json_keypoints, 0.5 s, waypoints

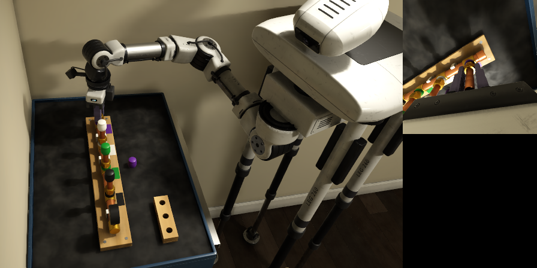R 627 -369 82, 0 0 -100, -58 -81 0, 23. Base. Camera 975 502 923, -49 -54 -69, -82 55 15
{"arm": {"points": [627.1, -368.9, 202.0, 640.0, -351.4, 82.0, 614.8, -386.6, 82.0]}, "base": [0.0, 0.0, 0.000]}

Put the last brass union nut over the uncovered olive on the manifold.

{"arm": {"points": [627.3, -368.7, 201.0, 637.4, -366.6, 81.0, 617.5, -371.4, 81.0]}, "base": [-0.3, 0.1, 0.000]}
